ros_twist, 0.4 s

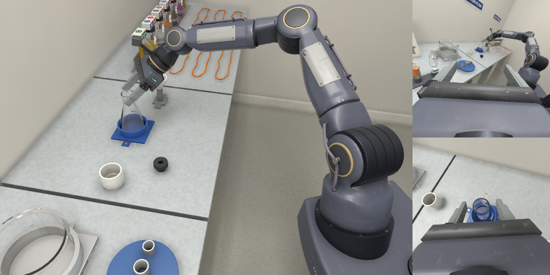R 512 -657 145, 73 1 -68, 1 -100 0, 68. L 424 181 260, 15 -99 -7, -96 -16 24, 110. Camera 494 124 664, -21 -71 -67, -97 26 4

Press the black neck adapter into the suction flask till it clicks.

right_twist: {linear: {x: -0.087, y: 0.119, z: 0.054}, angular: {x: 0.00, y: 0.00, z: 0.22}}
right_gripper: {position: 0.071}
left_twist: {linear: {x: -0.001, y: 0.001, z: 0.000}, angular: {x: 0.00, y: 0.00, z: 0.00}}
left_gripper: {position: 0.110}
